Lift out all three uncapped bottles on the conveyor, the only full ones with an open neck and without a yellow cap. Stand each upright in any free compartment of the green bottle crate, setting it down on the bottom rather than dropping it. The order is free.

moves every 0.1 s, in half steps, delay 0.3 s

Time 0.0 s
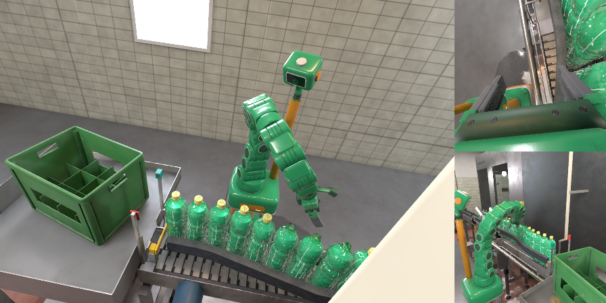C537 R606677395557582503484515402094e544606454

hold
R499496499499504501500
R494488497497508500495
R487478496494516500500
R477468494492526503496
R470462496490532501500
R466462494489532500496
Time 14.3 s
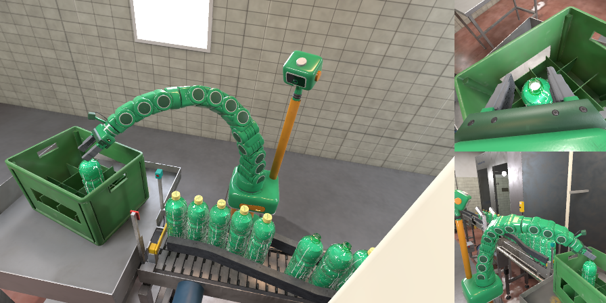C537 R372660437433556450440500580060e476617502

R600462473500488497500e574458509
R605470472499486499500e579458503
R608484472501486499500e579466503
R609484473501486499500e578474510
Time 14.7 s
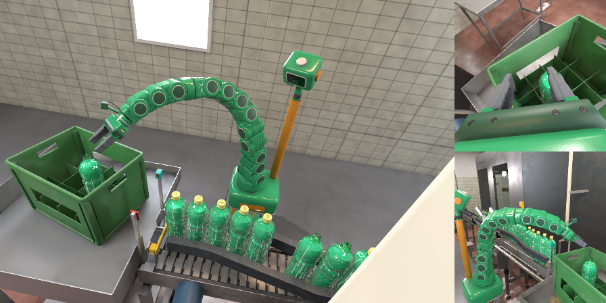C537 R390647434436556447436500577060e489607503

R609490471500486497500e575478507
R609490471499484499500e572482510
R610496472500484497500e566488519
R612496471500482497500e561490521
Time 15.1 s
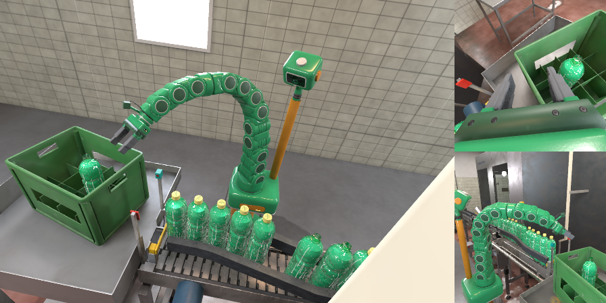C537 R414643428441556442429499571060e507599504

R612496471500482500500e559492523
R609502471501482499500
R610498469500480497500
R610500469500478497500
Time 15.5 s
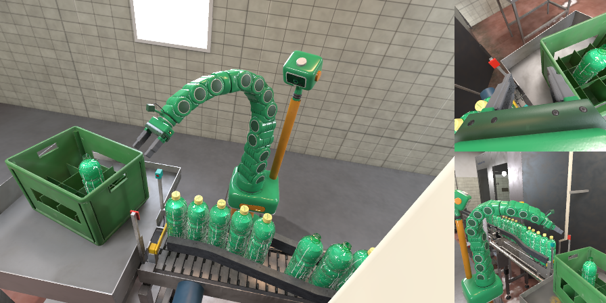C537 R438641422448556435422500562060e523596508

R610504469501478499500
R612502471500478500500
R612502468499476499500
R612504468500474497500e520504523
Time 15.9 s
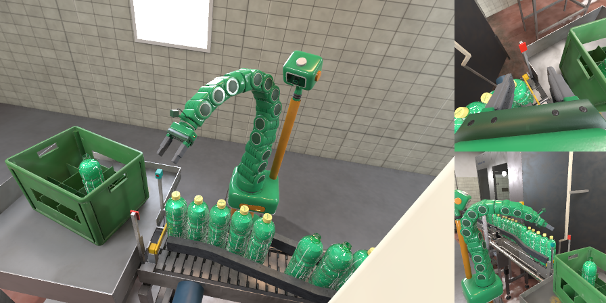C537 R462642416458557429414500550060e535595512

R612504468501474499500e515504521
R613506466500474500500
R613506466499472499500
R612506468500470497500
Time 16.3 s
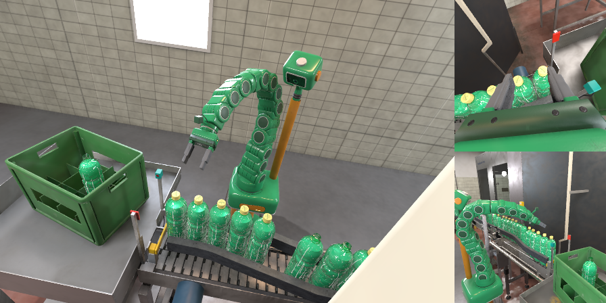C537 R484643411469557424407500537060e544596516

R610506466501470499500
R612508465500472500500
R615510465499470499500e490506493
R613510464500470497500e482506487
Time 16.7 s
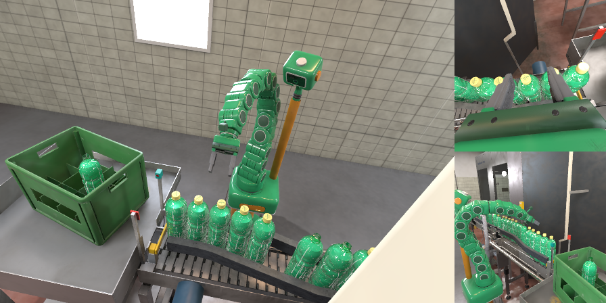C537 R511644403487557419401500516060e547597519

R612510462501470499500
R610510461500470500500
R610510461499472499500
R609512459499472499500
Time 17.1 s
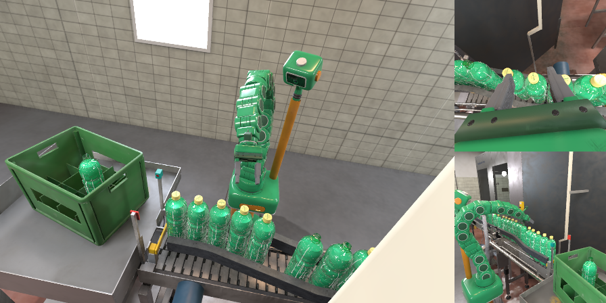C537 R536646396504558418400500495060e547597517

R608514455499472499500
R606516451499474499500
R603518451499478499500e497506429
R598518448500480497500
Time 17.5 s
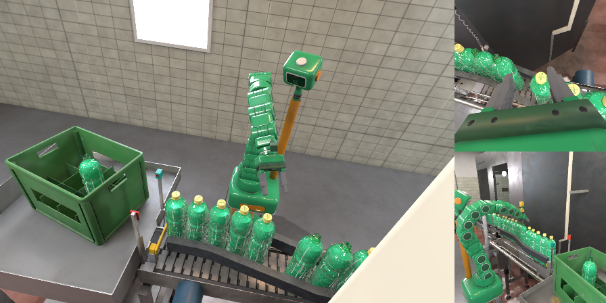C537 R560649387520558421403499475060e548597509

R589518445500480497500
R572516451499484499500
R550510465497490500500
R527506479
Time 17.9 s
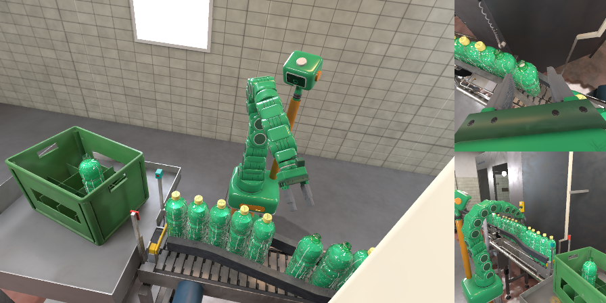C537 R581653377532558425408500460060e549598494

R510504490
hold
hold
hold
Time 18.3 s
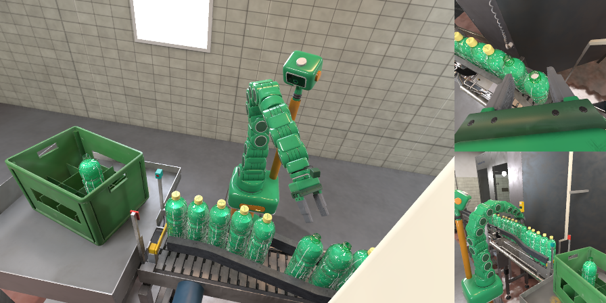C537 R591655370537557427411499455060e551599483

R503508494
R503516489
R506530480
R509542472
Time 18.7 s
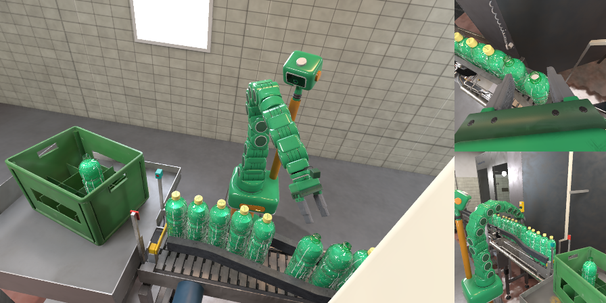C537 R591655370537557427411500455060e551599483

R511548469
R511544469500500500500
R510532476
R507520487
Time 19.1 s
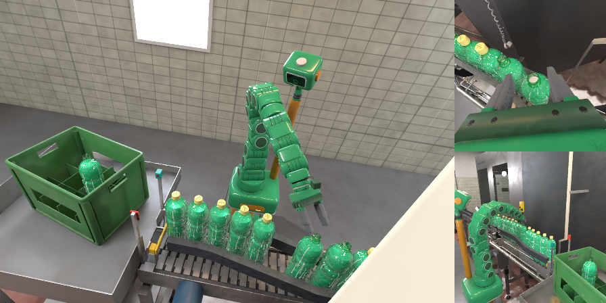C537 R592663365537557427411500455060e551602477

R503508494
hold
R500498500500500500460
R500498500500500500460
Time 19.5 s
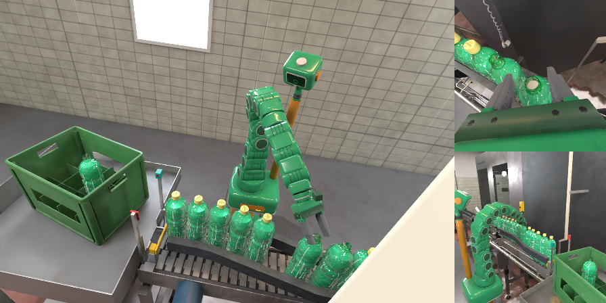C537 R594669361537558427411500454060e552605470

R500500500500500500460
R500500500500500500460
hold
hold
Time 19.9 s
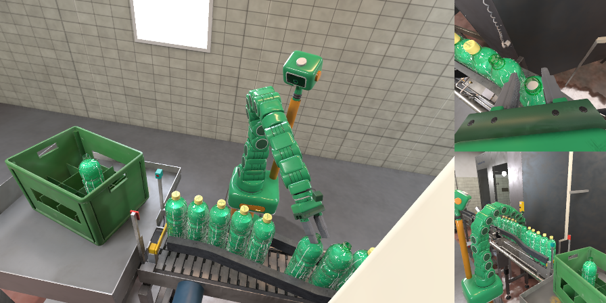C537 R594669360537558427411500455040e552605469

hold
hold
R500488500
R500476500
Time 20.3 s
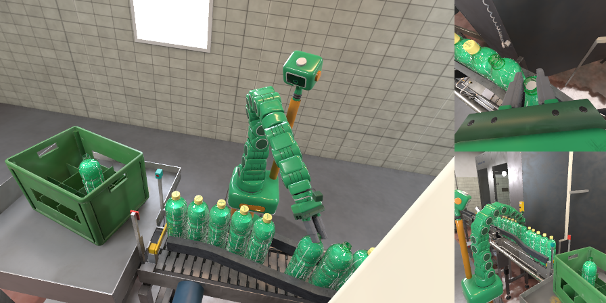C537 R594669360537558427411500455024e552605469

R499448501
R499426501
R499398501e511468525
R499386501e510466524
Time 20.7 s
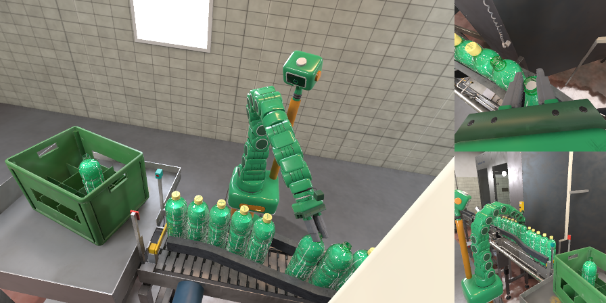C537 R594667360537558428411500454024e553604470

R496380501e513466521
R490384499e511470514
R472390497
R455394494
